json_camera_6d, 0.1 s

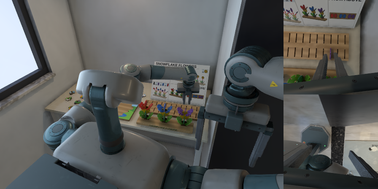R 228 160 514, 5 84 54, 89 20 -40, 128. L 296 50 1220, 12 63 76, 99 0 -16, 22. Base. Camera 845, -5 -84 -54
{"right": {"position": [0.228, 0.160, 0.514], "rotation": [0.444, -0.502, 0.743, 0.895, 0.200, -0.399], "gripper": 0.128}, "left": {"position": [0.296, 0.050, 1.220], "rotation": [0.097, -0.773, 0.627, 0.988, -0.003, -0.157], "gripper": 0.022}, "base": [0.000, 0.000, 0.000]}

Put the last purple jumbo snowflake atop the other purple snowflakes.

{"right": {"position": [0.228, 0.160, 0.514], "rotation": [0.444, -0.501, 0.743, 0.895, 0.200, -0.400], "gripper": 0.128}, "left": {"position": [0.297, 0.065, 1.238], "rotation": [0.251, -0.782, 0.570, 0.956, 0.109, -0.273], "gripper": 0.022}, "base": [0.000, 0.000, 0.000]}
